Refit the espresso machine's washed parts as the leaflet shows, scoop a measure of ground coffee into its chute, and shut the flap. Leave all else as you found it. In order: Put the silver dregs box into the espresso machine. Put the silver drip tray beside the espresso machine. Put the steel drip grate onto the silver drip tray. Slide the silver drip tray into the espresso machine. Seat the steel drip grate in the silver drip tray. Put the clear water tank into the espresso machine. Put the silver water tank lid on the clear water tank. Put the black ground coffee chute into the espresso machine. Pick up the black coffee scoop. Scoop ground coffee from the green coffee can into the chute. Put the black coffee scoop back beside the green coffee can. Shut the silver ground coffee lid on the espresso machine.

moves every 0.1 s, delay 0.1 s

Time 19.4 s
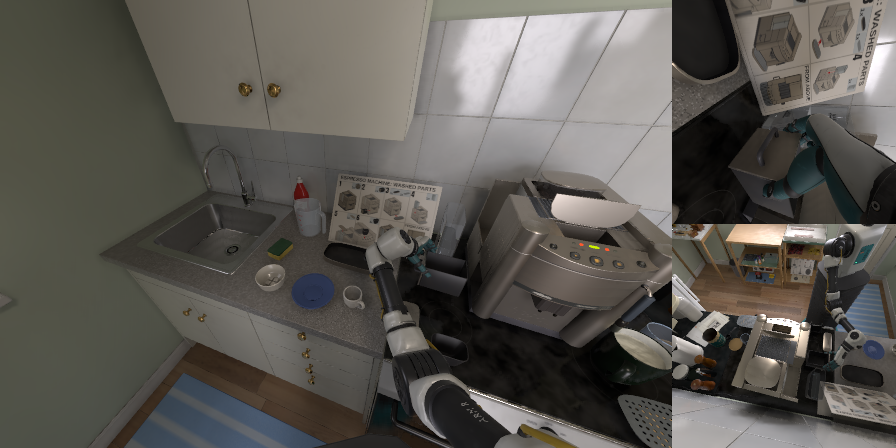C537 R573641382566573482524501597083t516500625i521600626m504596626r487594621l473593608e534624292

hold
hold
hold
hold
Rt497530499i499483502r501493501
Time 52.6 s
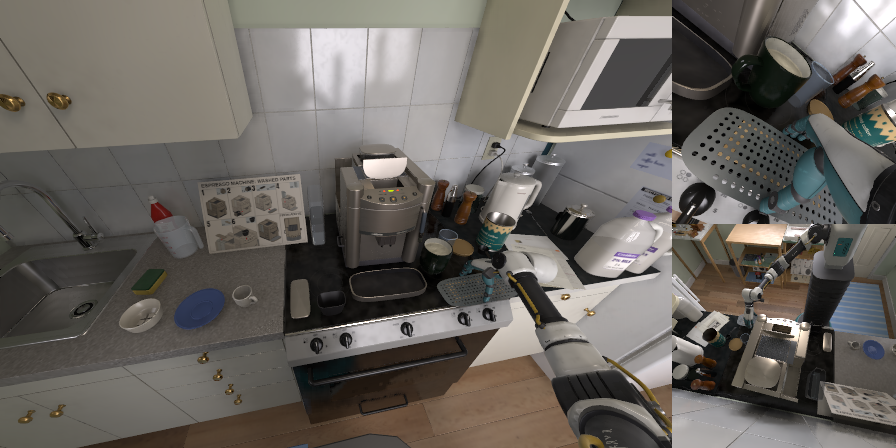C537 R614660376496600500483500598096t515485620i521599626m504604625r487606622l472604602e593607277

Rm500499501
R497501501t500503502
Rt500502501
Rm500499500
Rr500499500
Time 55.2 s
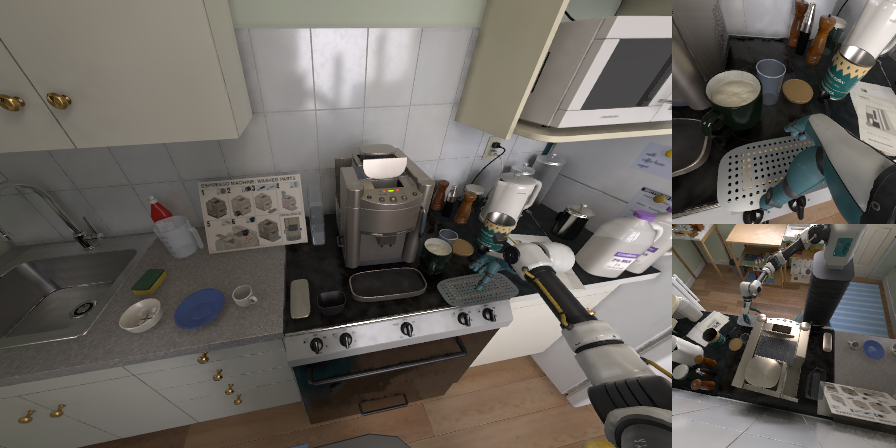C537 R611647374457590500537518591096t515488623i521606624m504606625r487607621l472604602e600601273

R498500500500500500500
hold
hold
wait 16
Ri501500500r500495501
Ri502500500m501500500r500470499l501485506
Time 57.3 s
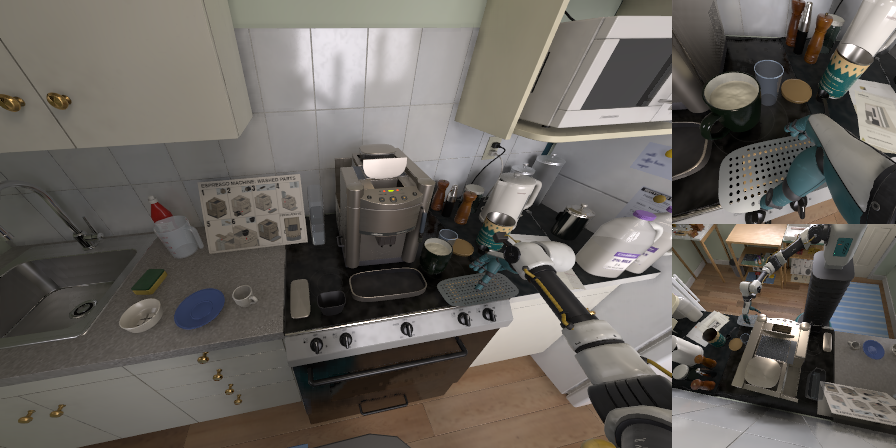C537 R611647374457590500538518591096t515488623i521606624m504606625r487606621l472604602e601601273

Ri502500500m502500500r502440477l505454502
Rm502500500r503443451l507437477
Ri501502499r498470452l505454453
Rr500495472
Rr501500490l500501479
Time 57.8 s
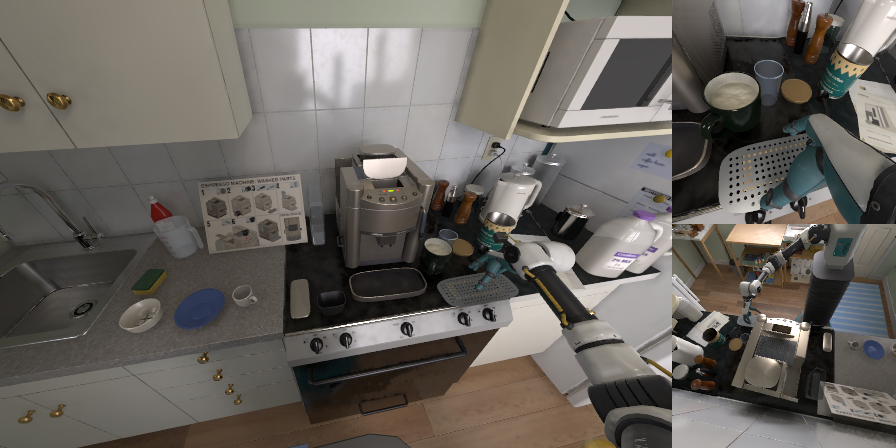C537 R611647374457590500538518591096t515488623i523603625m506606625r489540573l479537572e601601273

Rr501499496l500502495
Rr501500498l500501497
Rr501500498
Rr500500499
Rl501500500
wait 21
R496499503499507504500t500506502i501499500m500496500
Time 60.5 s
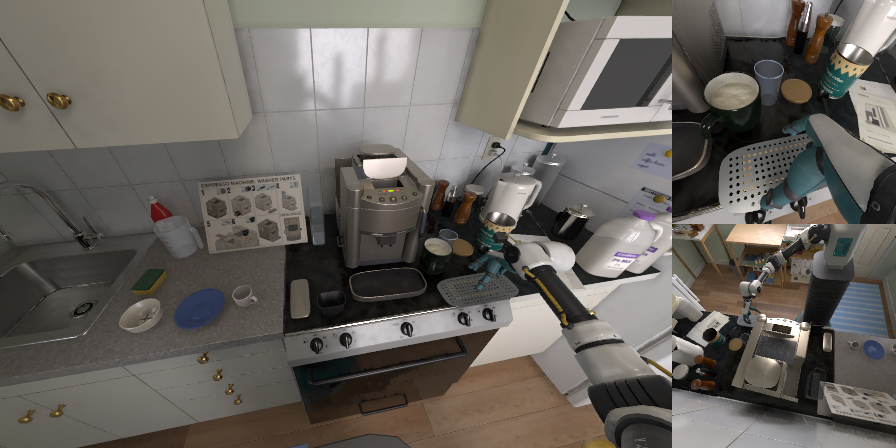C537 R611647374457590500538518591096t515488623i523602626m506606625r490540566l479539560e601601273

R494498505498513509500t500518502i501491500m500488500
R492498507497516512500m500488500
R492498507496516512500i500494499m500488500
R492498508496516512500t500509499i500493499m500488500
R493498507497516512500t500511499i500490499m500488500
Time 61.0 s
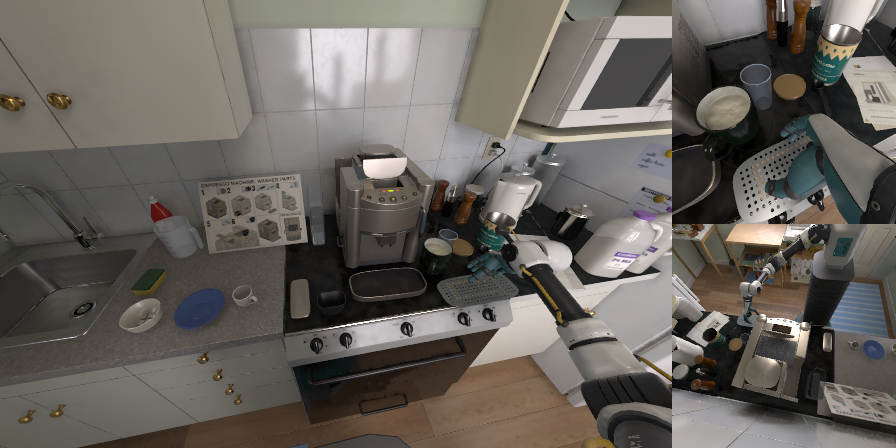C537 R608646377443582508553529579071t515506625i524592626m506591625r490540566l479539560e599602274

R493498507497516511500t500512500i500490500m500488500
R494497507496516511500t500511500i500488500m500488500
R494496509496516511500t500509500i500488500m501488500
R494496509497516512500t500509500i500488500m501488500
R494495509497517512500t500509500i500488500m500490500
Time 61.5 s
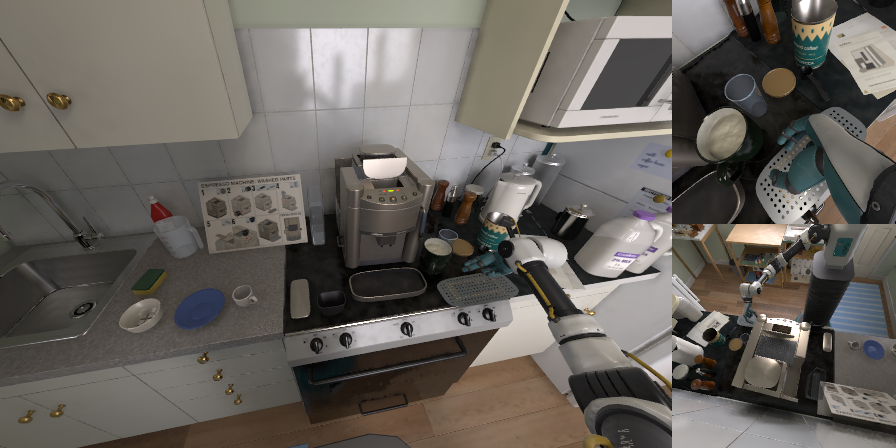C537 R606644381432570521565545560035t515522624i524573625m506572625r490540566l479539560e597603277

R495493509497517511500t500502500i500495500m500495500
R496492509497516511500t500503500i500496500m500497500
R497492509497515511500t501501500
R497495507498510507500t501507498i499495499m500496499r500500498l500500499
Rt500502499i500498499m500498499r500500499l500500499
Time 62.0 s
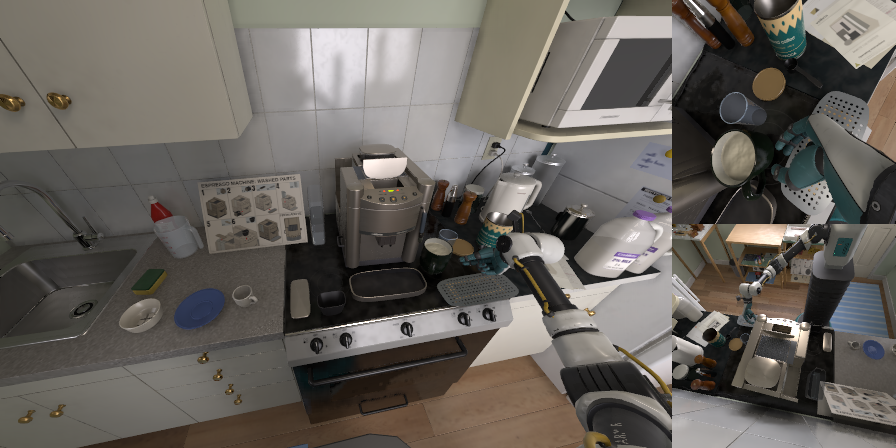C537 R605639386427557538569561539020t515529624i524564626m507564625r490540566l479539560e596603279

Rt500506499i499496499m500497499r500500498l500500499
R498499500t500498500i500501500m500501500r500500501l500500501
Rt500503500i500499500m500499500r500500499l500500499
Rt500497501i501503501m500502501r500500501l500500501 B500502496
B501508484
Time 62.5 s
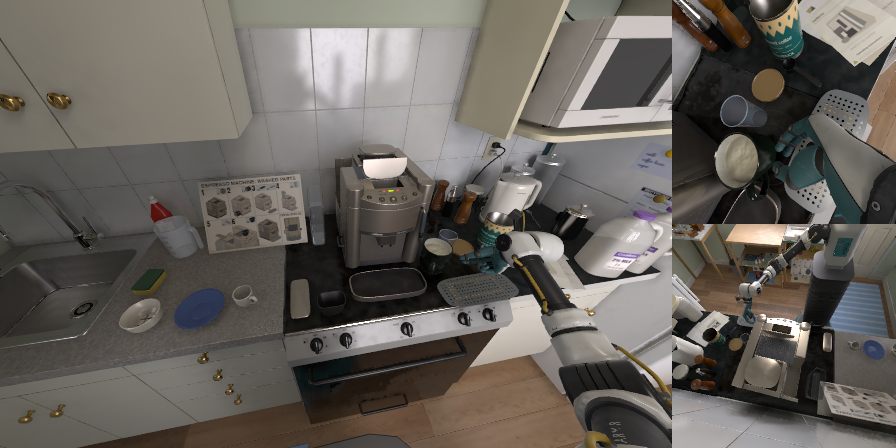C537 R605639386428557539569562538013t515533623i523561625m507561624r490540565l478539559e595603279

B502516467
B503523450
B504528439
R496500499 B505532433
B505532433
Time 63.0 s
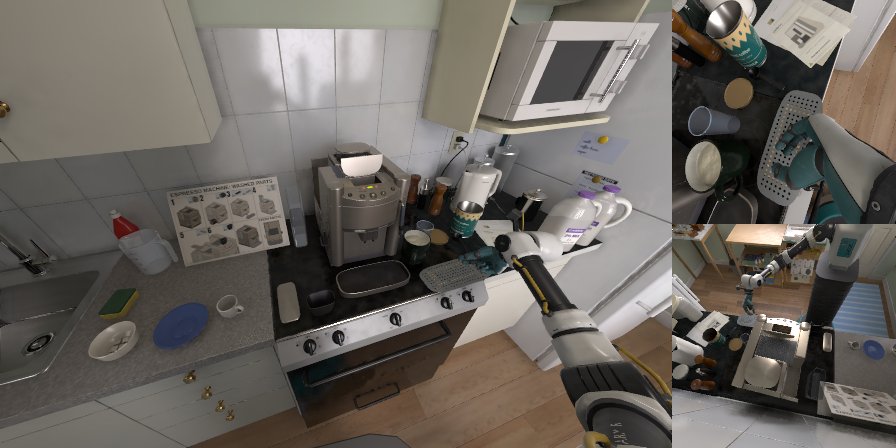C537 R604639385428557539569561538018t515530624i524563625m507563625r490540566l478539560e596603280

B505532435
B503525448
R504496487 B502517463
R504499494 B501508482
R503501500
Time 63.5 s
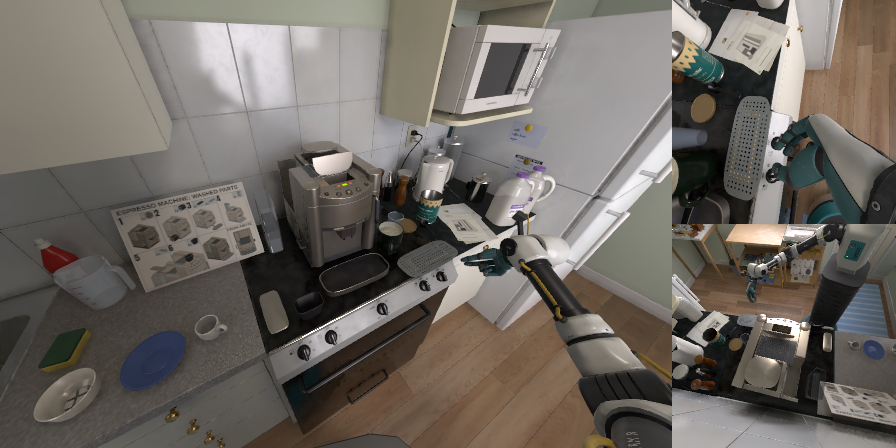C538 R606639382428557538569562538018t515530624i524563626m507563625r490540566l478539560e602601273

hold
hold
hold
hold
hold
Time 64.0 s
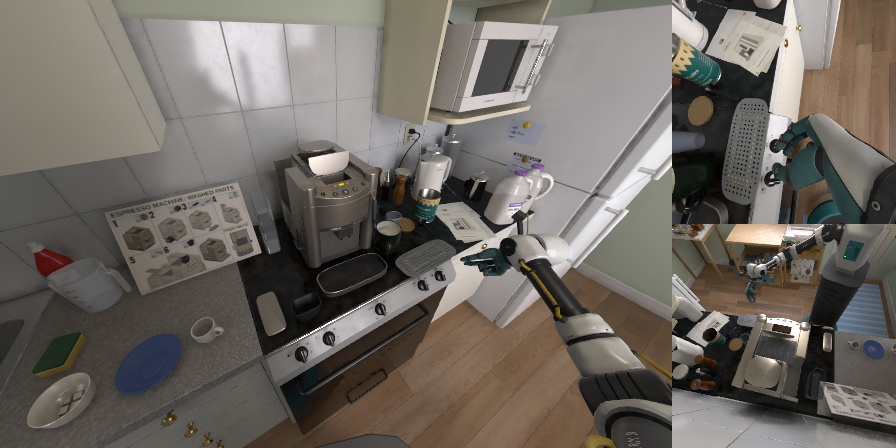C538 R604640381427557538569562538018t515530624i524563626m507563625r490540566l478539560e600601270

R501498497
hold
hold
R500499496
hold
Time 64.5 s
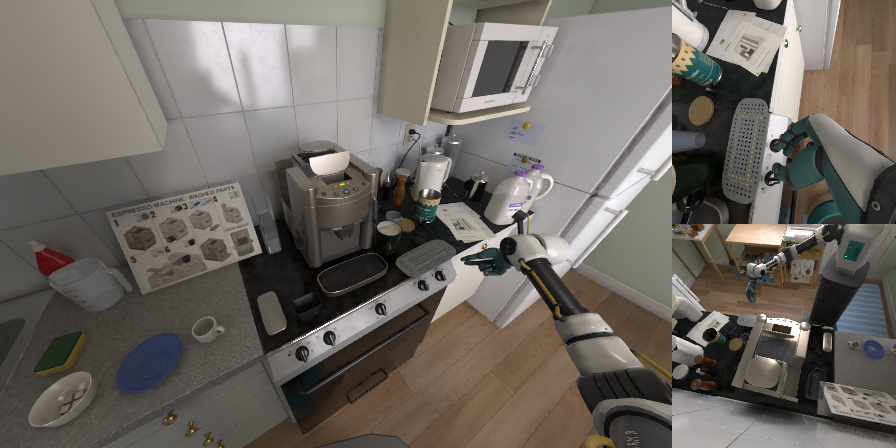C538 R605639382427557538569562538018t515530624i524563626m507563625r490540566l478539560e600601270

R498502496499504502500
R495507496496510507500
R493511497494514510500
R492511497494515510500
R492511496494515510500
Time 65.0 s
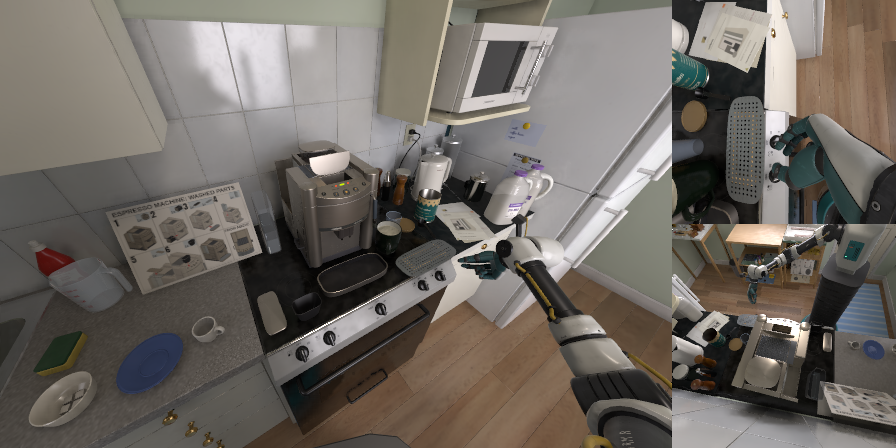C538 R603642382427552544566571525018t515530624i524563626m507563625r490540566l478539560e599603271

R493510496493515510500
R493510496493515510500
R493509497494515510500
R493510497494515509500
R493509496494515509500
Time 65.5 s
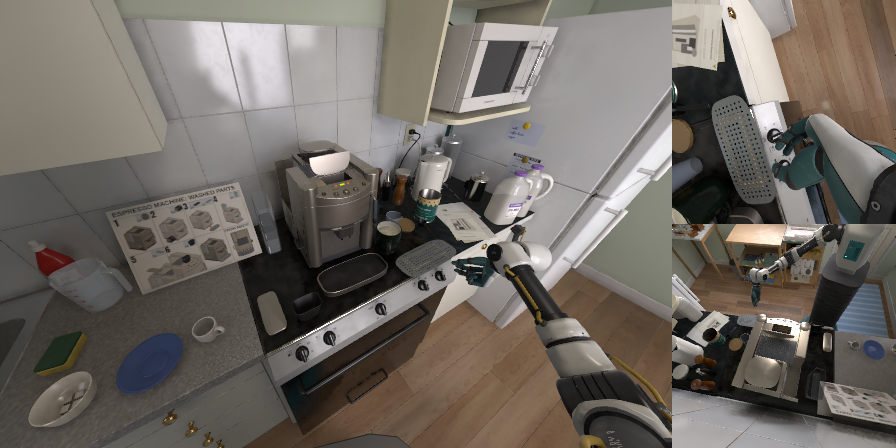C538 R600648382431546557556583501018t515530624i524563626m507563625r490540566l478539560e595607272

R493509496494515509500
R494508497494515509500
R493508497493516509500
R493506498493516509500
R492506498494516509500
